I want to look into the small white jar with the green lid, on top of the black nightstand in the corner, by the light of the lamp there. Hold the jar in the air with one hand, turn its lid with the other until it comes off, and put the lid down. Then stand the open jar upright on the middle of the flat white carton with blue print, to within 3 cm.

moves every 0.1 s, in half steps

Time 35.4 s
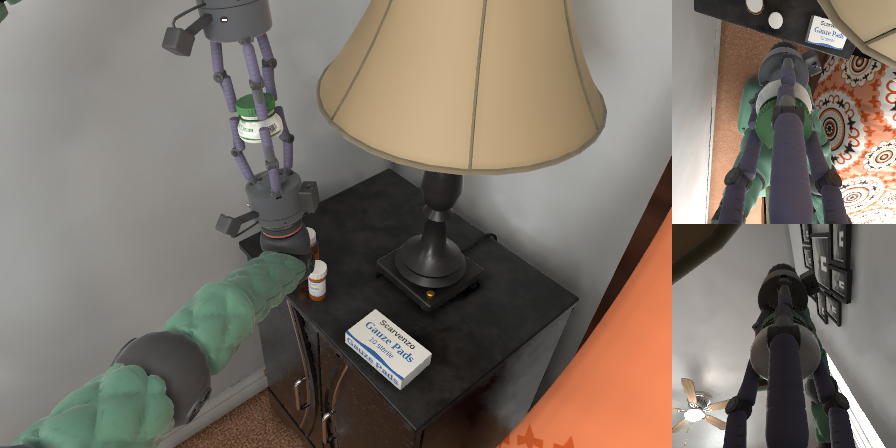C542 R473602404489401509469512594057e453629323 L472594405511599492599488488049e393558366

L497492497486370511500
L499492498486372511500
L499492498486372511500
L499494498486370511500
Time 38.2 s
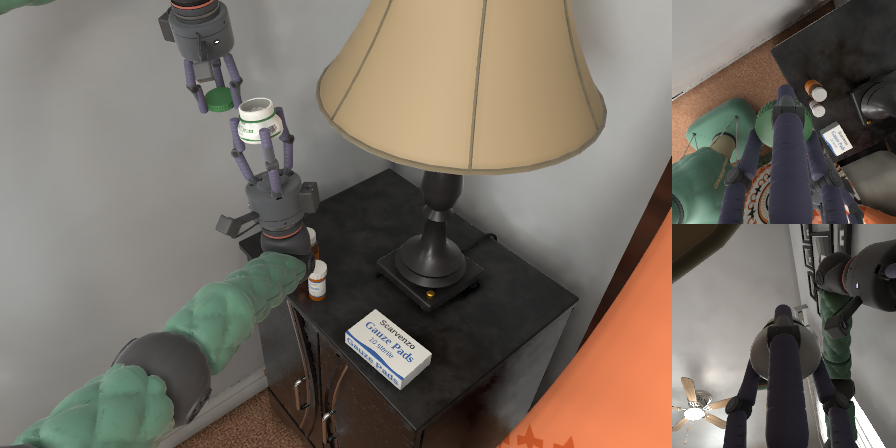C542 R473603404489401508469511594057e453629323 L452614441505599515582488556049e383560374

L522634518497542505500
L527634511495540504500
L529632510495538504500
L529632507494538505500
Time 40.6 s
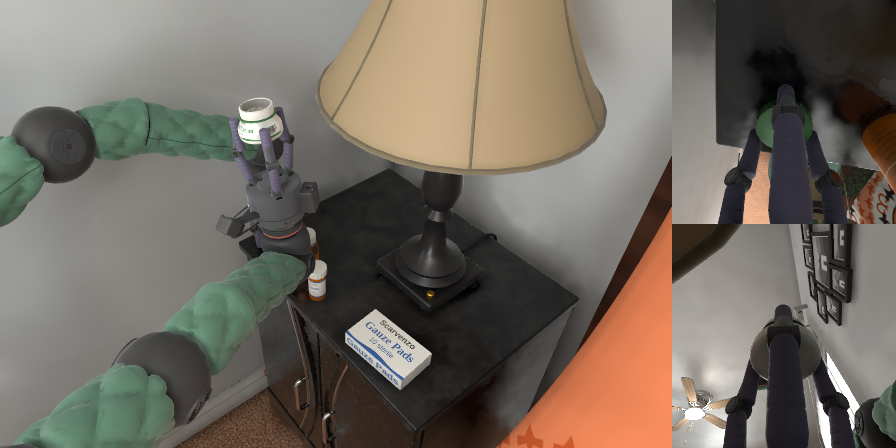C542 R473603404489401508469511594057e453629323 L466700448500600500598500482049e405603395

hold
hold
L497496497
hold
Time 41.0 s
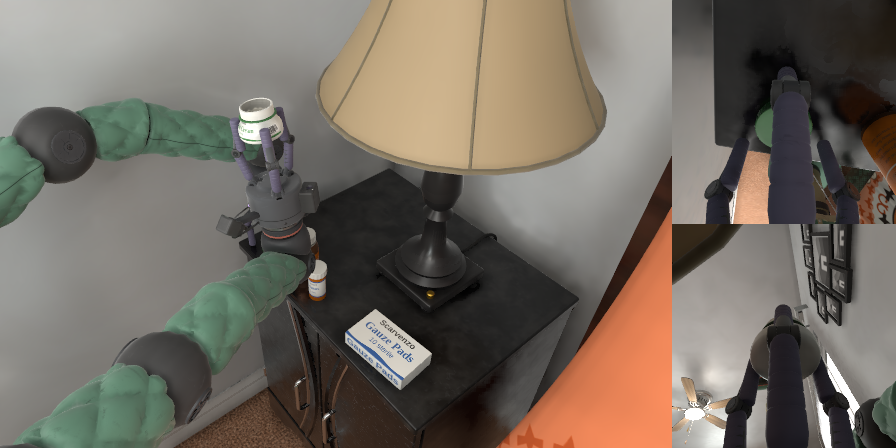C542 R473603404489401508469511594057e453629323 L466700448500600500598500482080e405603395

hold
hold
L499482498
L499462498
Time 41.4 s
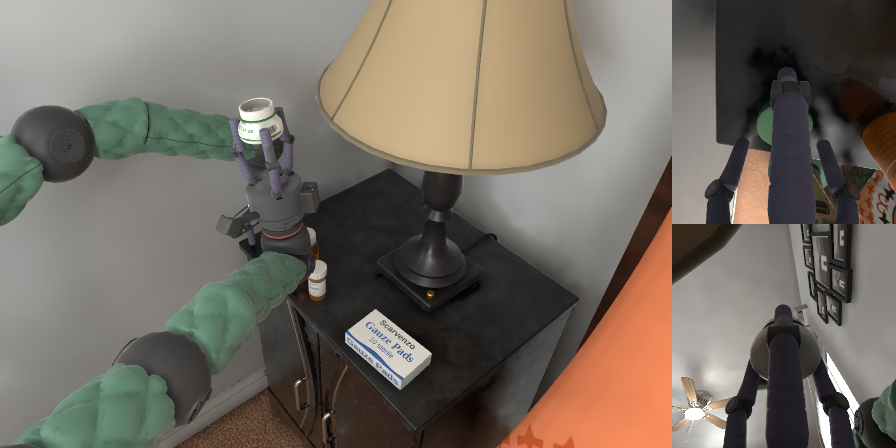C542 R473603404489401508469511594057e453629323 L466699448500600500598500482080e405603395

L500426497
L498396494502502499500
L492374491503506495500
L486366486504510489500
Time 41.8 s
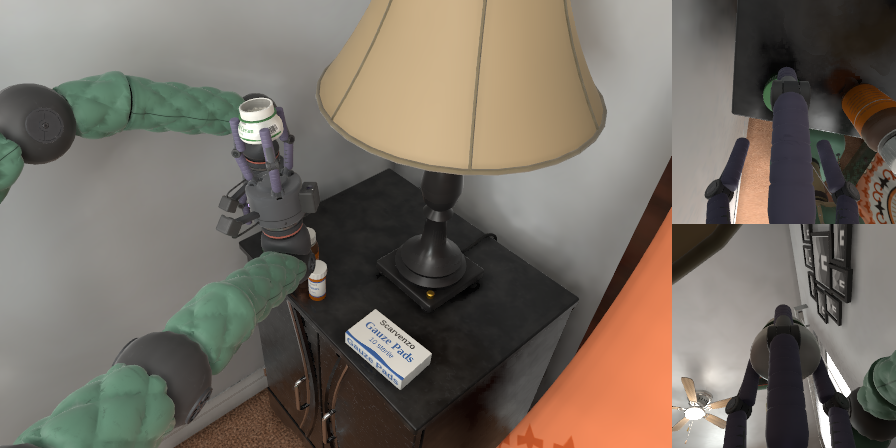C542 R473603404489401508469511594057e453629323 L465682448502600501598498480080e402594392

L480364482504514486500
L479362478506516482500
L477364475506518482500
L475364476508518481500
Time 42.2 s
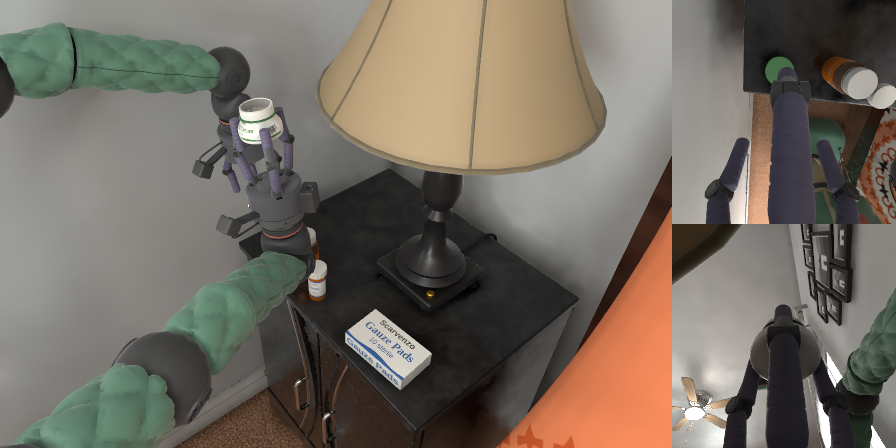C542 R473603404489401508469511594057e453629323 L462662445511599504596490472080e392577387

L474366475508520481500
L474366475508520481500
L476364473508520481500
L477364475508518481500
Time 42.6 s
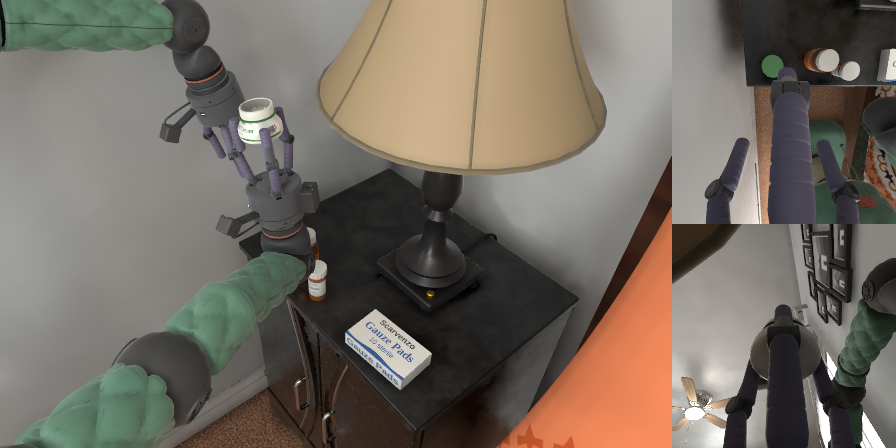C542 R473603404489401508469511594057e453629323 L458640441523597507590481461080e380564379

L477364475508518481500
L476364473508520481500
L479366468508520481500
L484366461508520481500
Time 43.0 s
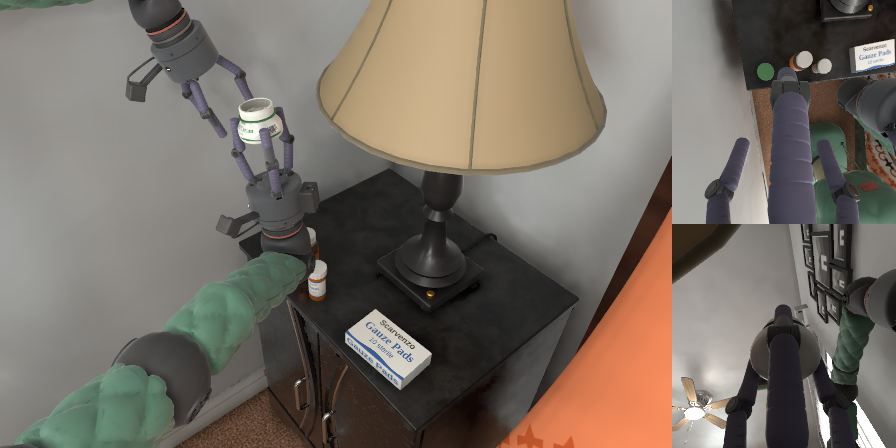C542 R473603404489401508469511594057e453629323 L454615436536593508581473448080e369555371

L495370450508522478500
L503376438509524477500
L519396420509524477500
L537414403509522477500
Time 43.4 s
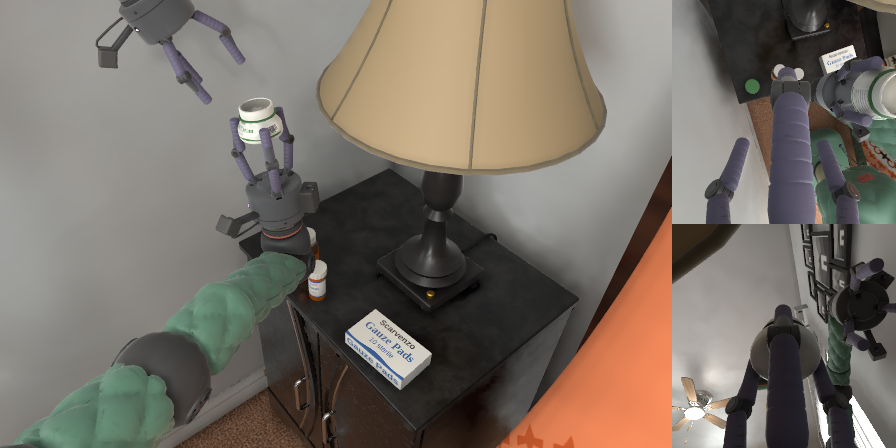C542 R473603404489401508469511594057e453629323 L455595426549587508569466436080e361550363

L552438393508520478500
L564458388506520479500
L566480407506516485500
L567500430504512489500
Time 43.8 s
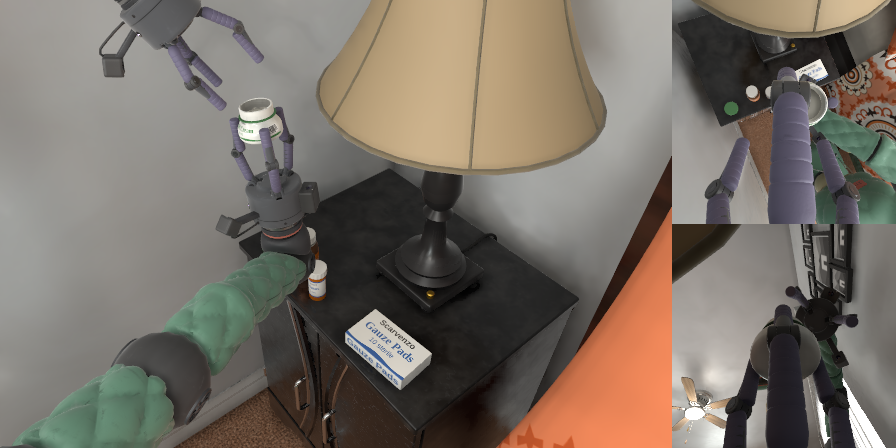C542 R473602404489401508469511594057e453629323 L464589410558581506559462429080e357547357

L561514461502508493500
L552522481
L537520495
L524514498
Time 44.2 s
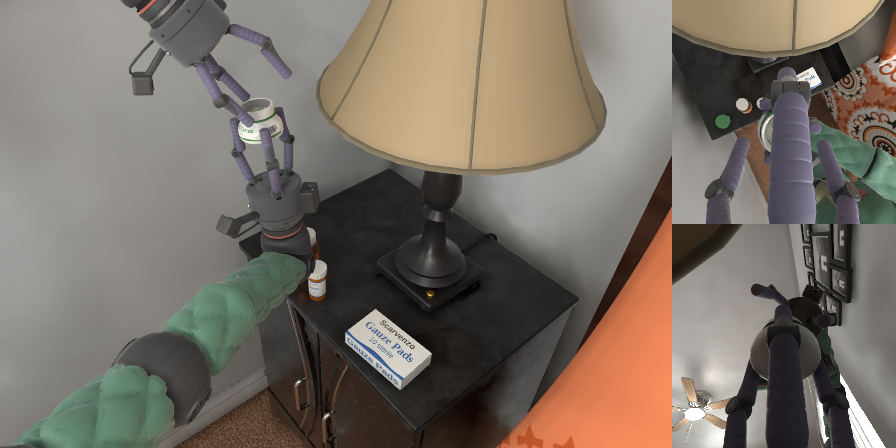C542 R473603404489401508469511594057e453629323 L474592406561579504556461426080e361548358

L513506497
hold
hold
hold
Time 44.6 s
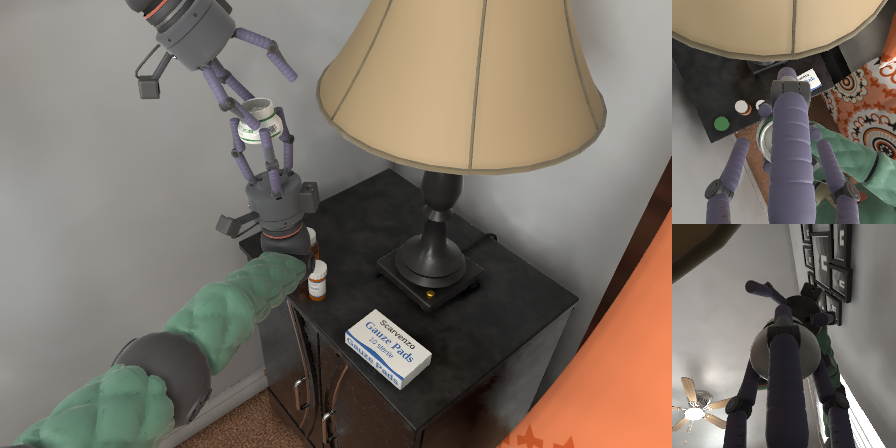C542 R473603404489401508469511594057e453629323 L475593406561579504555461426080e362548358

hold
hold
hold
hold
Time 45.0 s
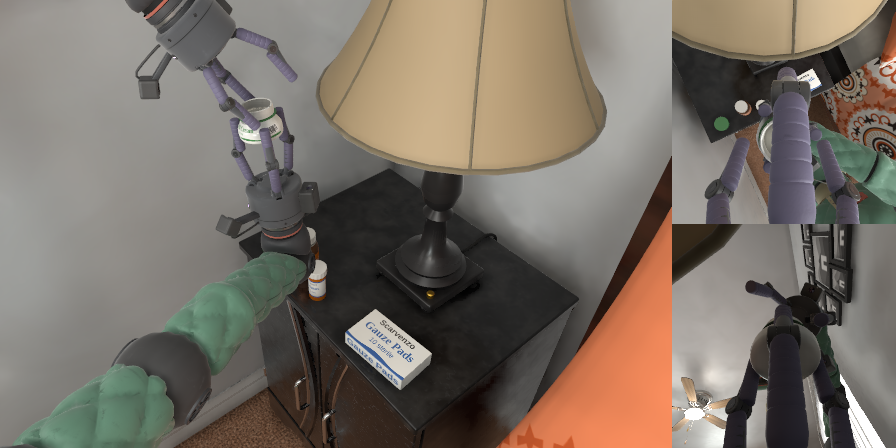C542 R473603404489401508469511594057e453629323 L475593406561579504555461426080e362548358

L500496497500500500460
L500496497500500500460
L500498497500500500460
hold
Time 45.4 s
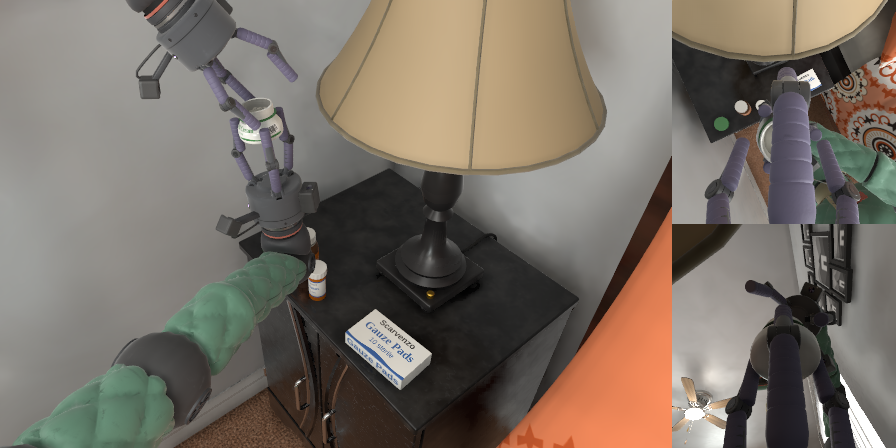C542 R473603404489401508469511594057e453629323 L475593406561579504555461426077e363548358

hold
L497496497502500499460
L499496496502500499460
L499496496500500500490
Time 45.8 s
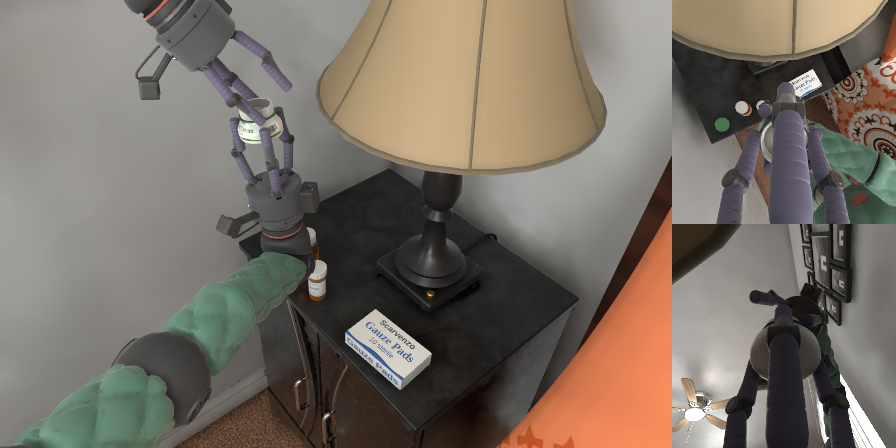C542 R473603404489401509469512594057e453629323 L475593406561579505555461426053e362548358

L500496497500500500490
L500496497500500500490
hold
hold
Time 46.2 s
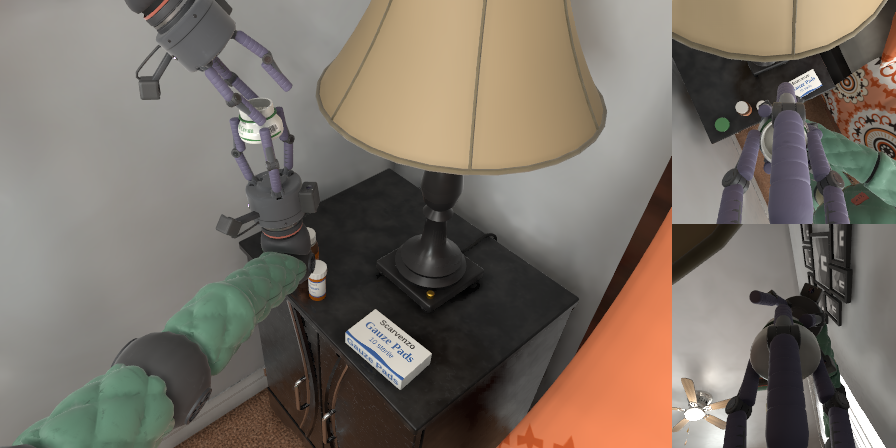C542 R473602404489401508469512594057e453629323 L475593406561579505555461426053e362548358

hold
hold
hold
hold
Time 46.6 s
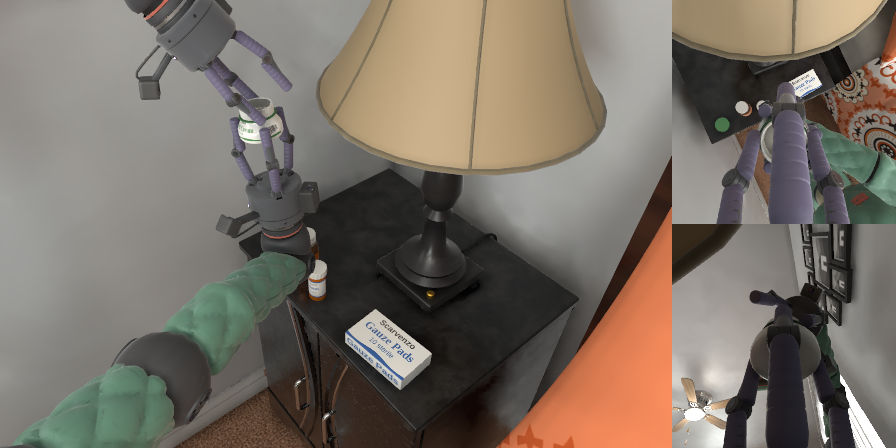C542 R473602404489401508469512594057e453629323 L475593406561579505555461426053e362548358

R499496496500500500535
hold
hold
hold
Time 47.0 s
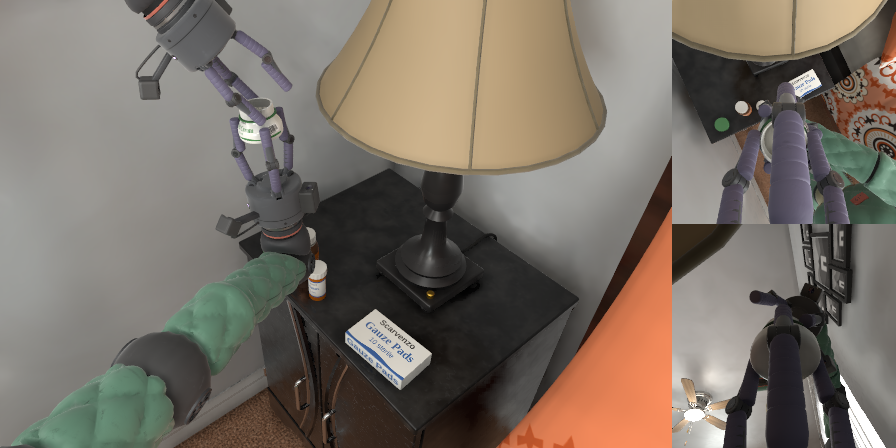C542 R473602404489401509469512594059e453629322 L475593406561579504555461426053e362548358

hold
hold
hold
hold
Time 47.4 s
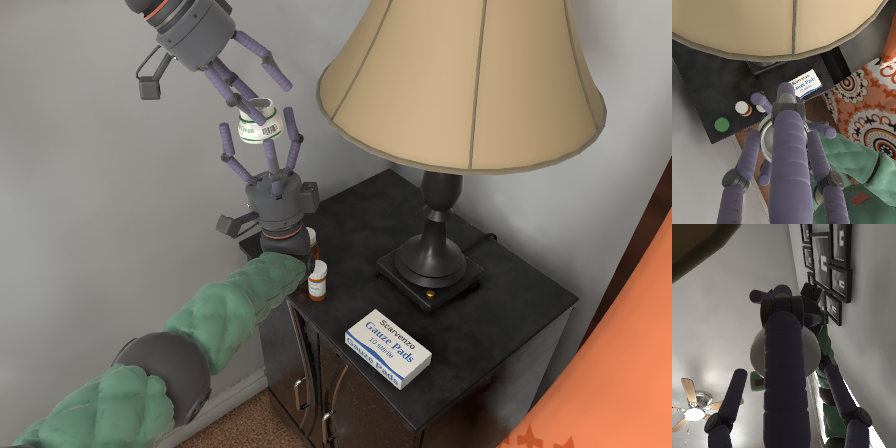C542 R473602404489401509469512594092e453629322 L475593406561579505555461426053e362548358

R500500497498500501500
R502508496494502505500
R505524496488504510500
R508540494477504516500
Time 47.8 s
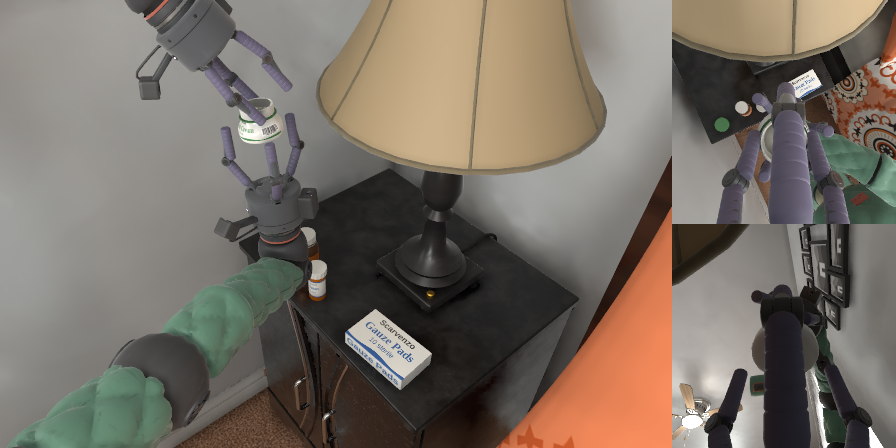C542 R473605404493401513470515594092e453628321 L475593406561579504555461426053e362548358

R514550483471506521500 L499500496
R527548460470506527500 L499506496
R541538433474506529500 L499516496501498502500
R552522406480506529500e511446416 L502532496504498505500
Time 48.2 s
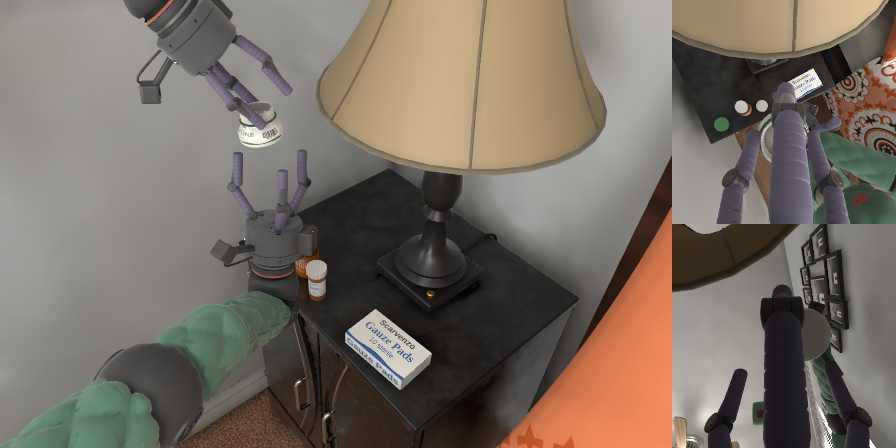C542 R478613397509405530470526592092e454620313 L475595406561579505556462426053e362548358

R559510389486506527500e509452407 L505550496505500506500
R563504381487506526500e507456401 L506570495506500508500
R565504380490504526500e508454403 L509586492508500509500
R563502378490504526500e508454406 L514604489509500511500
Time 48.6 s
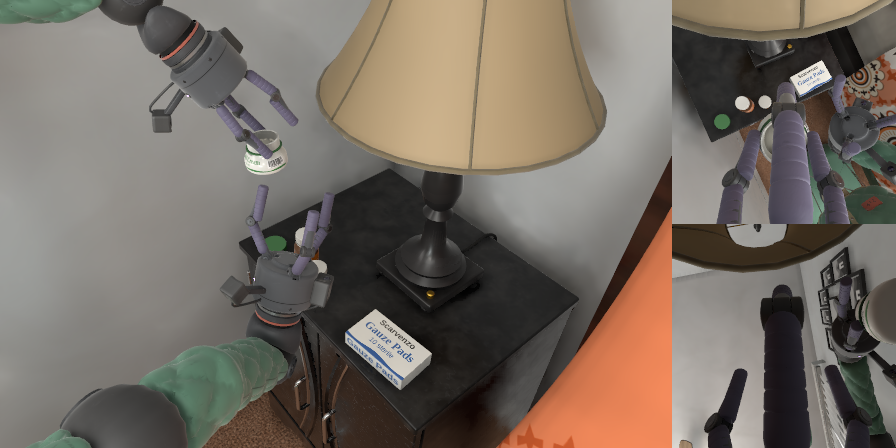C542 R489615378524411538468529590092e455611296 L476608405557582508557467425053e364549359

R563502378490506526500e511448409 L526612481509498511500
R563502378490506526500e518442415 L541612471508498509500e558514517
R566502379490506526500e520440417 L558606460505496506500
R566502379492506525500 L572596452
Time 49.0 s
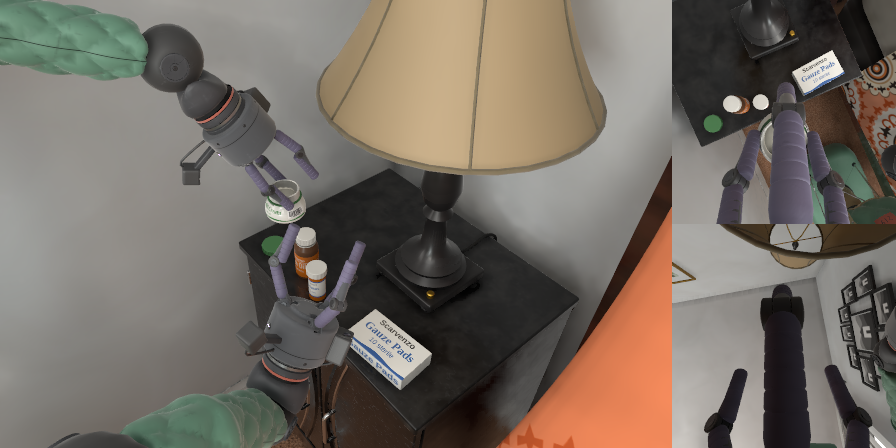C542 R500616358539418543466530589092e458601280 L484627401553584511560473425053e372552362

R566502379492506525500 L579588445503496500500
R563502378492506528500 L584582442503496500500
R562500380492506528500 L587578442
R560502384490506526500 L588576443500496500500
